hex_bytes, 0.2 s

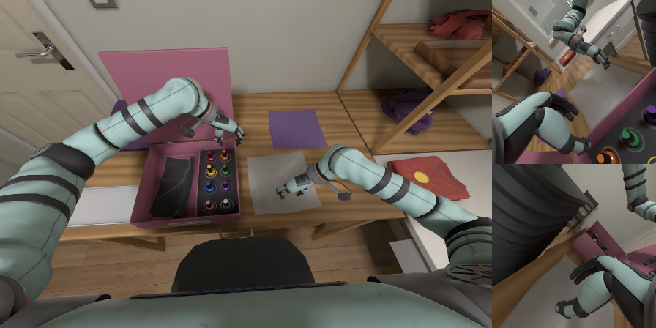R 154 528 202, 0 100 0, -99 0 -11, 42, tips 13 12 105, 18 67 105, 3 67 105. L -52 430 349, -1 100 -1, -99 -1 -10, 42, tips 12 -12 105, 18 -66 105, 3 -66 106. Base. Head -3 52. Camera 589, 0 85 52, 100 -1 0

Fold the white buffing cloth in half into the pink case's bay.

8008008008008008007B28008008008008008008008008007FF5C880F8008008007B1800800800800800800800800800800800800800800
